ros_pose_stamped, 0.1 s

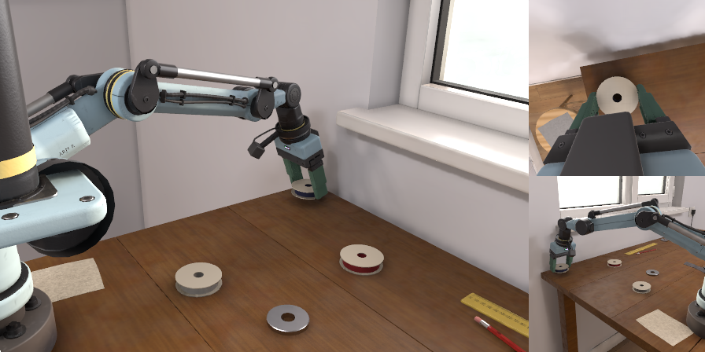R 633 134 34, 33 0 -95, 0 -100 0, 69. Camera -19 -634 462, 53 76 -38, 82 -57 1
pose: {position: {x: 0.6329, y: 0.1338, z: 0.0341}, orientation: {x: 0.986, y: 0.001, z: 0.165, w: 0.000}}
gripper: {position: 0.0690}

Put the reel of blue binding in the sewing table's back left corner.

pose: {position: {x: 0.6338, y: 0.1332, z: 0.0231}, orientation: {x: 0.986, y: 0.001, z: 0.165, w: 0.001}}
gripper: {position: 0.0560}
